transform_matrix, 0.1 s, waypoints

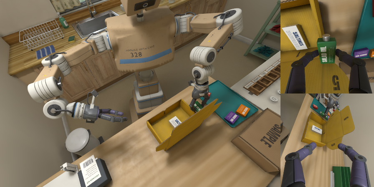R 525 -199 1144, 11 86 -50, 73 28 63, 56, tips 0 -37 146, 0 36 147. L 484 202 971, 23 6 -97, -25 97 0, 37, tips 0 27 146, 0 -27 146. Base. Camera 783 -116 1609, -60 3 -80, 19 97 -12
right matrix: -0.676 0.728 0.109 0.525 0.435 0.276 0.857 -0.199 0.594 0.627 -0.503 1.144; gripper: 0.056; thumb: 0.000 -0.037 0.146; index: 0.000 0.036 0.147
left matrix: -0.942 -0.246 0.230 0.484 -0.238 0.969 0.063 0.202 -0.239 0.005 -0.971 0.971; gripper: 0.037; thumb: 0.000 0.027 0.146; index: 0.000 -0.027 0.146
base: 0.000 0.000 0.000

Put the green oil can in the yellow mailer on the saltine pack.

right matrix: -0.677 0.728 0.109 0.525 0.434 0.276 0.857 -0.199 0.594 0.627 -0.503 1.144
left matrix: -0.932 -0.278 0.233 0.504 -0.270 0.961 0.065 0.116 -0.242 -0.002 -0.970 0.974; gripper: 0.022; thumb: 0.000 0.016 0.143; index: 0.000 -0.012 0.142
base: 0.000 0.000 -0.001
